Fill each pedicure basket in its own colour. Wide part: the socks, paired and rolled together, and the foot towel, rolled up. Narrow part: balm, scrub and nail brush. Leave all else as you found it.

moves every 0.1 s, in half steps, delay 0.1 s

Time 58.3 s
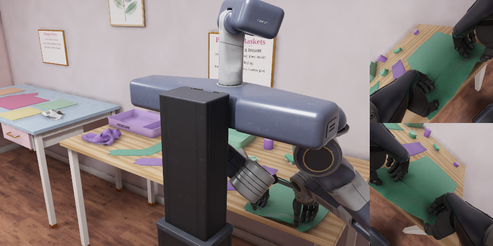C519 R596681507492600495552508585026t515526625i522567626m504567625r487567621l473570609e622635416 L566682533496600491422492437026t515474624i521433625m504433625r487432621l472430609e541609450

Lt501489497i499504499m500503499
Ri499500499
Lt500494499i500503500m500502500r500502500l500501500
Lt500501501i500500501m500500501
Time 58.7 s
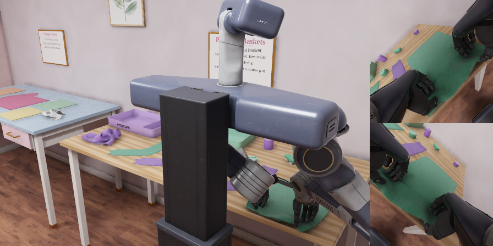C519 R596681507492600495552508585026t515526625i522567625m504567625r487567621l473570609e622635416 L566682533496600491422492437014t516464622i521435624m504435624r487437622l472435609e541609450

Rm500500501 Lt499504502i500499501l500501500
Lm500501500r500502499l500502500
Ri500500501 Ll500502500
Lt500502500l500502500
Lr500502500
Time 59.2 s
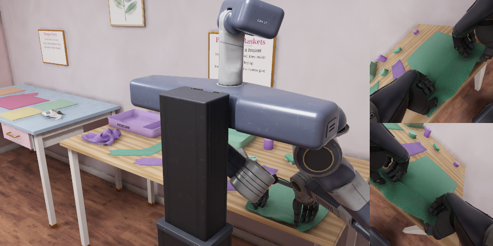C519 R596681507492600495552508585026t515526625i521567625m504567625r487567621l473570609e622635416 L566682533496600491422491437016t515467623i521436625m504436625r487439621l472437609e541608450

Rm500501500 Lt500502501
Lm500500501
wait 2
Ll500501500e514484504
Lr500501500e538458513
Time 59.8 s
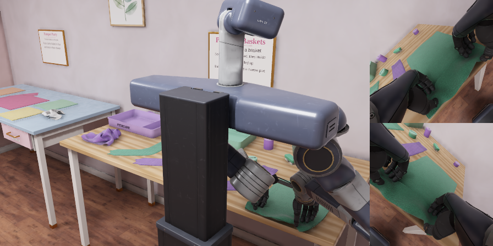C519 R596681507492600495552508585026t515526625i521567626m504567625r487567621l473570609e622635416 L566682533496600491422491437018t515469624i521436625m504437625r487440622l472438609e541609450

L497502499e552440523
Le551436530
Le551432536
Le549432543
